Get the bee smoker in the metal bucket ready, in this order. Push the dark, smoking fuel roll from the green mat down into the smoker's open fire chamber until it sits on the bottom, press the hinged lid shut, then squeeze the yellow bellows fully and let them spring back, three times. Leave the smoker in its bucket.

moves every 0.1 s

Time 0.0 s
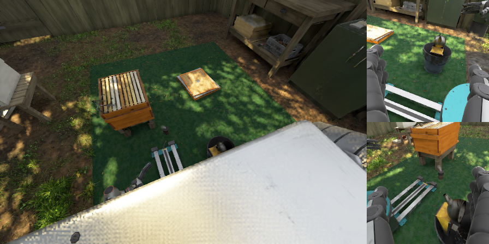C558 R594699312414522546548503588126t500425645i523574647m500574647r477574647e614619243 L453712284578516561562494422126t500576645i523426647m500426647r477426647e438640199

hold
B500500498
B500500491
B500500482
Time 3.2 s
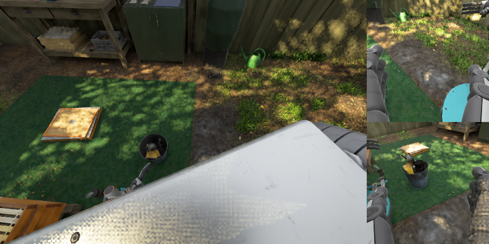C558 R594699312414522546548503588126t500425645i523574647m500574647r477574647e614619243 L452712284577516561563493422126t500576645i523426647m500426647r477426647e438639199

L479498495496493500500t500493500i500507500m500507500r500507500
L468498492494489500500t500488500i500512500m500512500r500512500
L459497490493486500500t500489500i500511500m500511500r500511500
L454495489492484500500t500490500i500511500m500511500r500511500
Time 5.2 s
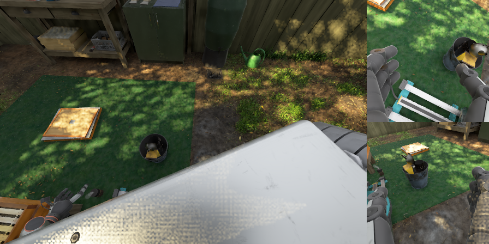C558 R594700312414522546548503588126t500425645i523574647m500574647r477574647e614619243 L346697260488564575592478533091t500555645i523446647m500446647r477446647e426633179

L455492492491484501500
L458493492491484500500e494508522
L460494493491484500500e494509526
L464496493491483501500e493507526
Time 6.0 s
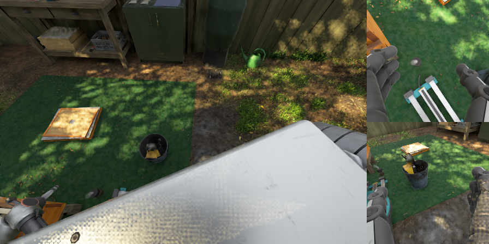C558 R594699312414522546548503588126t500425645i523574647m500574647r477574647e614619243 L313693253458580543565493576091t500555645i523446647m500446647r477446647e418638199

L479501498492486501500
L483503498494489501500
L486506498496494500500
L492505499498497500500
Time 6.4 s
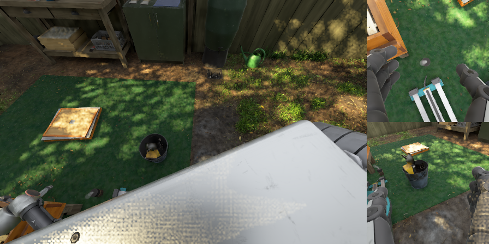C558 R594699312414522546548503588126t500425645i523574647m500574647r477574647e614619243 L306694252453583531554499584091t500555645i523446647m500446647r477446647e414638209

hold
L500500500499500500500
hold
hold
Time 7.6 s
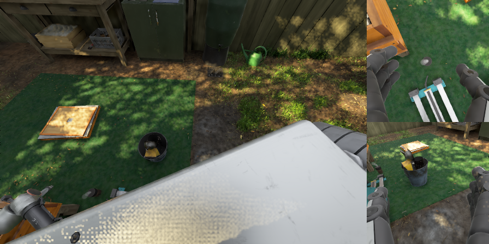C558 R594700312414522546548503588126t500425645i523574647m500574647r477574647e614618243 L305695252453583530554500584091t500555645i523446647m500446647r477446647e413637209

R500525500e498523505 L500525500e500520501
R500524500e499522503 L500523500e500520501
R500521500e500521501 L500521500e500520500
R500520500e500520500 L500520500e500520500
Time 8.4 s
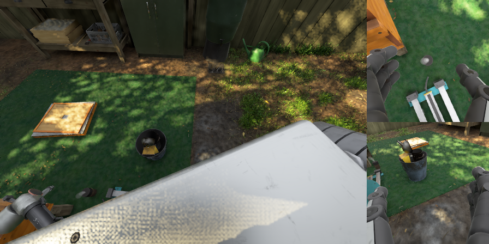C558 R594701312414522546548503588126t500425645i523574647m500574647r477574647e613619245 L305696252453583530554500584091t500555645i523446647m500446647r477446647e413637210

R500519500e500520499 L500519500e500520500
R500519500e500520499 L500519500e500520500
R500521500e500521501 L500521500e500520500
R500521500e500520500 L500520500e500520500
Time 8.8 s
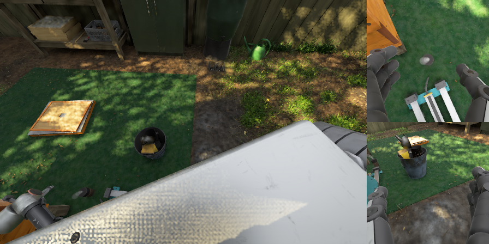C558 R594701312414522546548503588126t500425645i523574647m500574647r477574647e613619245 L305696252453583530554500584091t500555645i523446647m500446647r477446647e413637210

R500519500e500520499 L500519500e500520500
R500519500e500519499 L500519500e500520500
R500519500e501519499 L500519500e500520499
R500521500e500520501 L500521500e500520500
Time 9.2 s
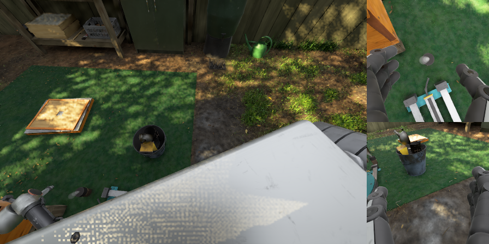C558 R594701312414522546548503588126t500425645i523574647m500574647r477574647e613618244 L305696252453583530553500584091t500555645i523446647m500446647r477446647e413637210

R500521500e499521501 L500521500e500520500
R500520500e500520500 L500520500e500520500
R500519500e501519499 L500519500e500520500
R500519500e501519499 L500519500e500520500
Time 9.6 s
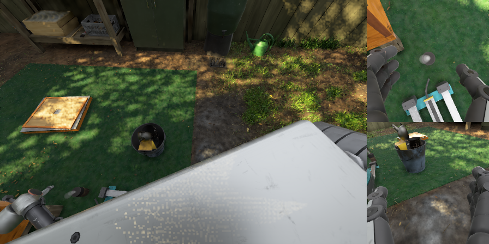C558 R594701312414522546548503588126t500425645i523574647m500574647r477574647e613620244 L305696252453583530554500584091t500555645i523446647m500446647r477446647e413638210

R500520500e500521500 L500521500e500520500
R500520500e499521500 L500520500e500520500
R500519500e500520499 L500519500e500520500
R500520500e500520500 L500520500e500520500
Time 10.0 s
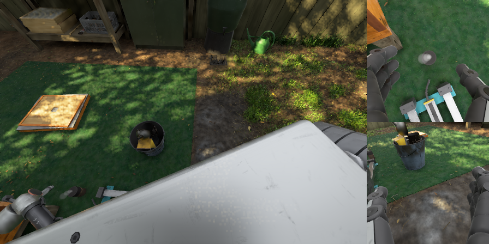C558 R594701312414522546548503588126t500425645i523574647m500574647r477574647e613620244 L305696252453583530554500584091t500555645i523446647m500446647r477446647e413638210

R500520500e500520500 L500520500e500520500
R500520500e500520500 L500520500e500520500
R500520500e500520501 L500520500e500520500
R500519500e501519500 L500519500e500520500
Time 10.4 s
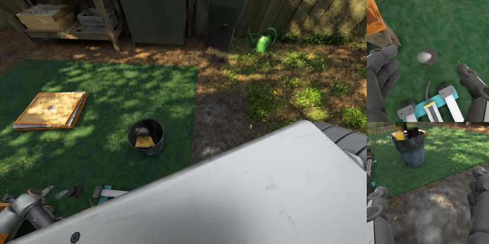C558 R594701312414522546548503588126t500425645i523574647m500574647r477574647e613619244 L305696252453583530554500584091t500555645i523446647m500446647r477446647e413637210

R500520500e500520500 L500520500e500520500
R500520500e500520500 L500520500e500520500
R500520500e500520500 L500520500e500520500
R500520500e500520500 L500520500e500520500
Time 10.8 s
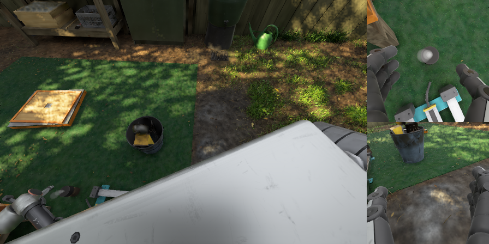C558 R594701312414522546548503588126t500425645i523574647m500574647r477574647e613619244 L305696252453583530554500584091t500555645i523446647m500446647r477446647e413637210

R500520500e500520500 L500519500e500520500
R500519500e500520499 L500519500e500520500
R500520500e500520500 L500520500e500520500
R500520500e500520500 L500520500e500520500
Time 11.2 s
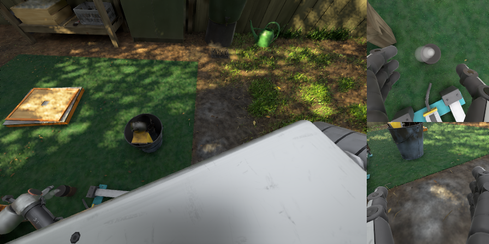C558 R594701312414522546548503588126t500425645i523574647m500574647r477574647e613619244 L305696252453583530554500584091t500555645i523446647m500446647r477446647e413637210

R500518500e501519499 L500518500e500520500
R500516500e502517496 L500516500e500520499
R500513500e502515495 L500513500e500518499
R500509500e501511497 L500509500e500513499
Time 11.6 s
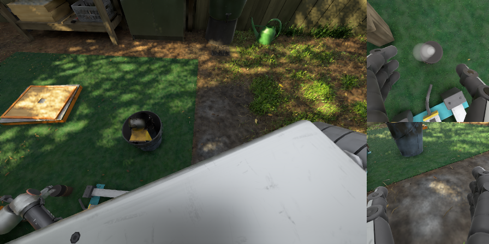C558 R594699312414522546548503588126t500425645i523574647m500574647r477574647e614618243 L305694252453583530553500584091t500555645i523446647m500446647r477446647e413637209

R500506500e500506499 L500506500e500507500
hold
hold
hold
hold
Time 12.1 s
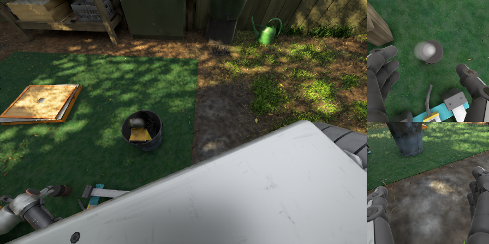C558 R594699312414522546548503588126t500425645i523574647m500574647r477574647e614619243 L305694252453583530554500584091t500555645i523446647m500446647r477446647e413638209

L505509503t500497500i500504500m500504500r500504500
L508518506t500494500i500502500m500502500r500502500
L500526509t500498500
L490530510t500498500i500501500m500501500r500501500
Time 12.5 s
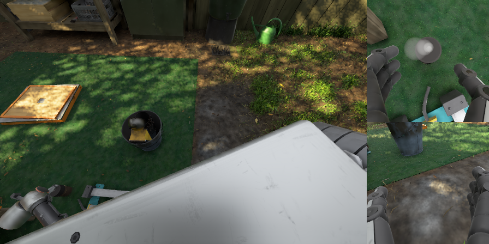C558 R594699312414522546548503588126t500425645i523574647m500574647r477574647e614619243 L306703255453583530554500584086t500552645i523448647m500448647r477448647e413638212

L485532510t500491500i500505500m500505500r500505500
L485532509t500501500i500501500m500501500r500501500
L487530508t500494500i500504500m500504500r500504500
L489528507t500504500i500499500m500499500r500499500
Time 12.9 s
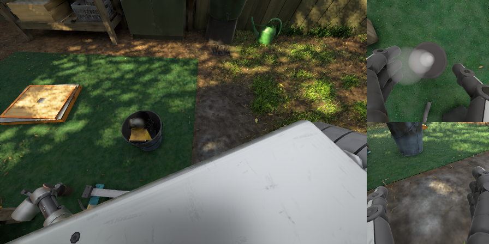C558 R594699312414522546548503588126t500425645i523574647m500574647r477574647e614619243 L300717259453583530554500584079t500548645i523451647m500451647r477451647e403635220

L492525505
L495519503i500499500m500499500r500499500
L497510502
hold
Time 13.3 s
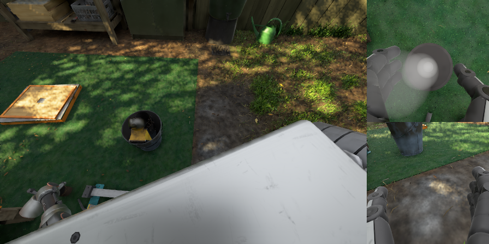C558 R594699312414522546548503588126t500425645i523574647m500574647r477574647e614619243 L297724261453583530554500584083t500551645i523450647m500450647r477450647e395631226

L500500500
hold
Lt500496500i500502500m500502500r500502500
Lt500491500i500508500m500508500r500508500
Lt500488500i500512500m500512500r500512500
Li500512500m500512500r500512500
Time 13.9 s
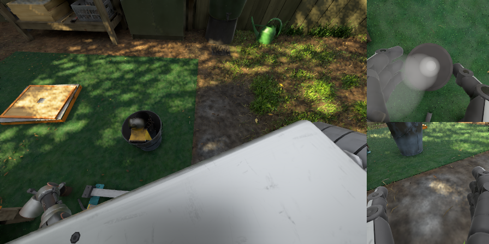C558 R594699312414522546548503588126t500425645i523574647m500574647r477574647e614619243 L297724261453583530554500584071t500545645i523456647m500456647r477456647e395631226

Li500505500m500505500r500505500
Lt500501500i500505500m500505500r500505500
Li500502500m500503500r500502500
Lt500494499i500505499m500506499r500505499
Lt500487498i500506499m500507499r500506499
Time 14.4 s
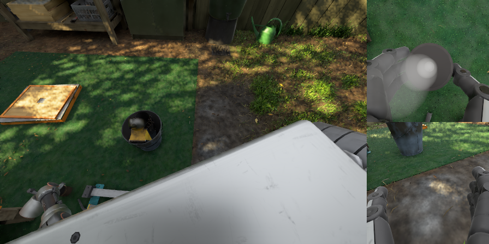C558 R594699312414522546548503588126t500425645i523574647m500574647r477574647e614619243 L297723261453583530554500584062t500543645i523464647m500462647r477464647e395631226

hold
Lt500484497i500510499m500513498r500510499
Lt500486498r500509499
Lt500488498i500509499r500508499
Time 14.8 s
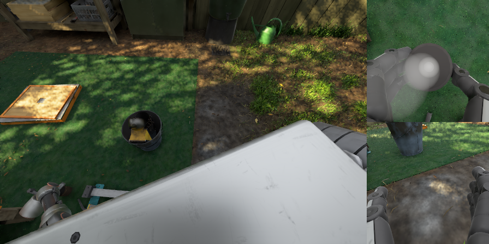C558 R594699312414522546548503588126t500425645i523574647m500574647r477574647e614619243 L297724261453583530554500584059t500540645i523468646m500463647r477468646e395631226

L500498500t500491499i500506499m500510499r500505499
L503490502500503500500t500492499i500504499m500509499r500504499
L506480506500508500500t500492500i500504500m500508500r500503500
L510470512500512499500t500493500i500503500r500502500
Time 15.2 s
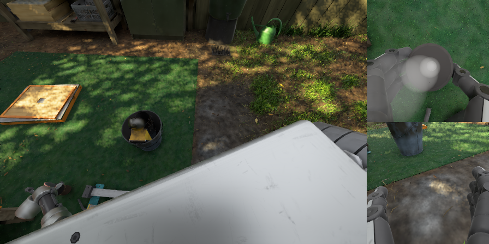C558 R594699312414522546548503588126t500425645i523574647m500574647r477574647e614619243 L299717262455583533560500580060t500542645i523468646m500464647r477469646e399633223

L514463517500515499500t500492499m500507499e512506475
L516461523500516499500t500491499e508504478
L517462527500516499500e504502485
L518464531499516499500e501500492
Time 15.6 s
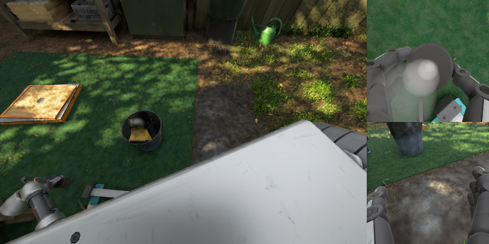C558 R594699312414522546548503588126t500425645i523574647m500574647r477574647e614619243 L307700273465584542577500564060t500541645i523468647m500464647r477468646e403635214

L519465534499515499500e499499497
L520468536500514499500
L521470537500514499500
L522472538500514499500
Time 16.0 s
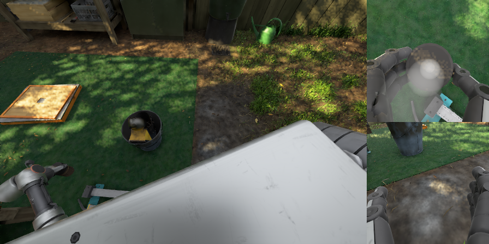C558 R594699312414522546548503588126t500425645i523574647m500574647r477574647e614619243 L315688287474585546587500549060t500541645i523468647m500464647r477468646e402635215

L522473539500513499500
L523475539500512500500
L524476539500512500500
L525477539499512499500
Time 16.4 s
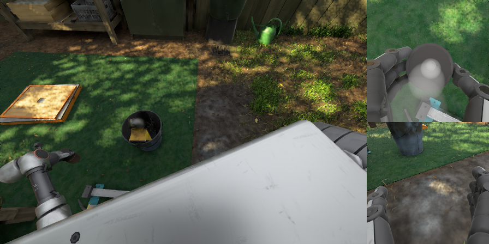C558 R594699312414522546548503588126t500425645i523574647m500574647r477574647e614619243 L326677304483585550595501531060t500541645i523468647m500464647r477468646e401634221

L525478539499512499500
L526479539500512500500
L528480538500512500500
L529481537499512499500
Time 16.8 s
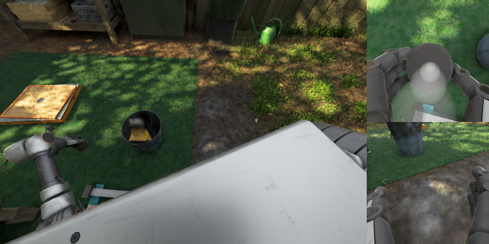C558 R594699312414522546548503588126t500425645i523574647m500574647r477574647e614619243 L338667322493586551599501513060t500541645i523468647m500464647r477468646e399632230

L530482538499511499500
L531483537500511500500
L532484536500512500500
L533485536500512499500
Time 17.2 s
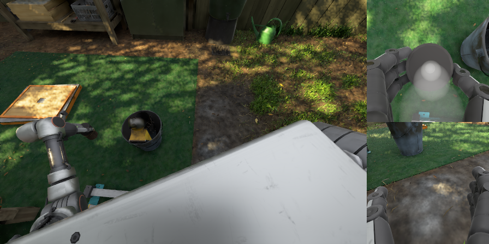C558 R594699312414522546548503588126t500425645i523574647m500574647r477574647e614619243 L354659340503586550600500493060t500541645i523468647m500464647r477468646e399629241

L535485535499511499500
L537486533499512500500
L538487532500512500500
L540488530500512500500e505492521
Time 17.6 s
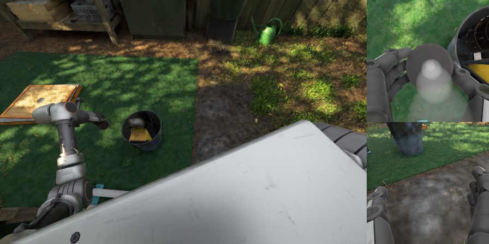C558 R594699312414522546548503588126t500425645i523574647m500574647r477574647e614619243 L371653355512587548597500476060t500541645i523468647m500464647r477468646e401626253

L541489528499512500500
L543491525499512500500
L545492524500512500500
L546493521500512500500
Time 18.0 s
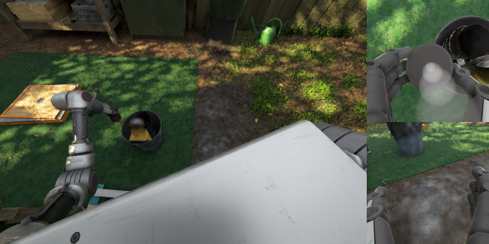C558 R594699312414522546548503588126t500425645i523574647m500574647r477574647e614619243 L390649366520588544591500458060t500541645i523468647m500464647r477468646e405622262

L548495517499512500500
L549496514500512500500
L549497510500512500500
L547499506499511500500
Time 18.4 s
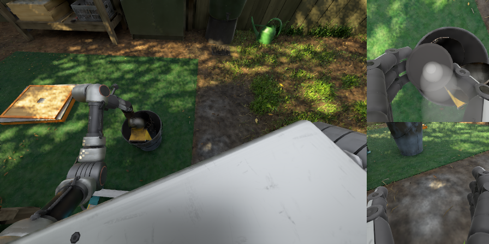C558 R594699312414522546548503588126t500425645i523574647m500574647r477574647e614619243 L409648371526588540583500444060t500541645i523468647m500464647r477468646e413621268

L544500503499510500500
L534500501500507500500
L523500500500505500500
L512500500
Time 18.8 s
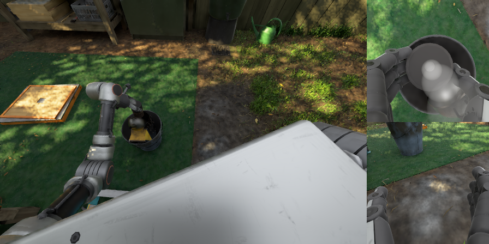C558 R594699312414522546548503588126t500425645i523574647m500574647r477574647e614619243 L426648372531588535575500434060t500541645i523468647m500464647r477468646e419621270

hold
L500500500
hold
L500501500
L501511501
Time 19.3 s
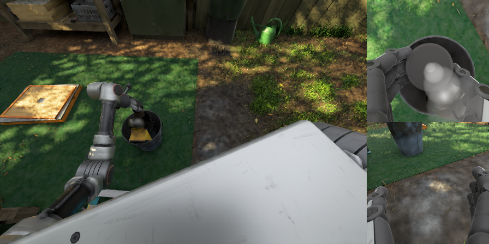C558 R594699312414522546548503588126t500425645i523574647m500574647r477574647e614619243 L426648372531588535575500434060t500541645i523468647m500464647r477468646e419621270

L501521501500501500500
L501526500
L500527500
L500526500
